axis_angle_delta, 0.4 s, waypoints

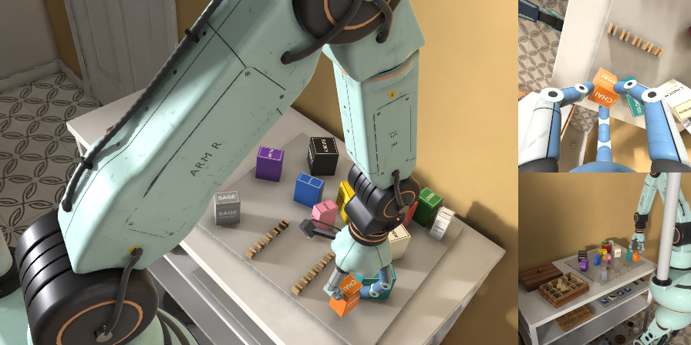R 371 -106 107, 0 0 -100, 100 -6 0, 34, tips 0 -26 146, 21 12 146, -23 12 146. Base. Camera -77 -302 824, 51 49 -71, 73 -68 5

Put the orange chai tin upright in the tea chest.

position: 0.5 6.4 6.0; rotation: 0.00 0.00 -1.00 8.4; gripper: 1.9; thumb: 0.0 1.1 -0.4; index: -1.6 -0.8 -0.8; middle: 1.6 -0.8 -0.7
base: -0.1 0.0 0.0
